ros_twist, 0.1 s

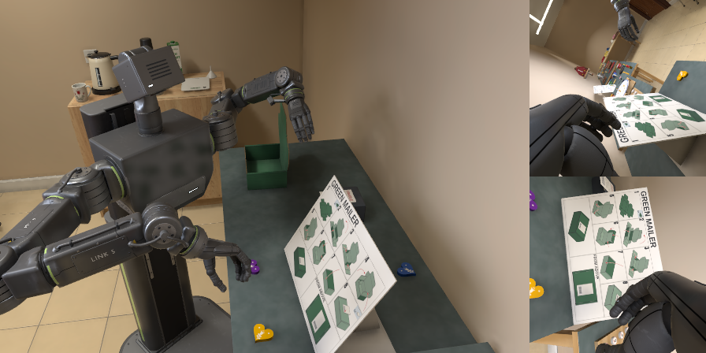R 467 -111 1029, 44 -4 -90, 7 100 -1, 30, tips 13 18 104, 17 60 105, 3 60 105, -10 61 102, -23 62 92. L 233 402 1089, 42 0 -91, -61 74 -28, 65, tips 13 -1 105, 18 -78 105, 3 -78 105, -11 -78 102, -23 -79 90. Base. Camera 950 -487 1662, -60 60 -53, 72 69 -3

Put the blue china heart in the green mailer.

right_twist: {linear: {x: 0.000, y: 0.000, z: 0.000}, angular: {x: 0.00, y: 0.00, z: 0.00}}
right_gripper: {position: 0.030}
right_thumb: {thumb_x: 0.000, thumb_y: 0.000, thumb_z: 0.000}
right_index: {index_x: 0.000, index_y: 0.000, index_z: 0.000}
right_middle: {middle_x: 0.000, middle_y: 0.000, middle_z: 0.000}
right_ring: {ring_x: 0.000, ring_y: 0.000, ring_z: 0.000}
right_little: {little_x: 0.000, little_y: 0.000, little_z: 0.000}
left_twist: {linear: {x: 0.000, y: 0.000, z: 0.000}, angular: {x: 0.00, y: 0.00, z: 0.00}}
left_gripper: {position: 0.065}
left_thumb: {thumb_x: 0.000, thumb_y: 0.000, thumb_z: 0.000}
left_index: {index_x: 0.000, index_y: 0.000, index_z: 0.000}
left_middle: {middle_x: 0.000, middle_y: 0.000, middle_z: 0.000}
left_ring: {ring_x: 0.000, ring_y: 0.000, ring_z: 0.000}
left_little: {little_x: 0.000, little_y: 0.000, little_z: 0.000}
cmd_vel: {linear: {x: -0.013, y: 0.022}, angular: {z: -0.38}}
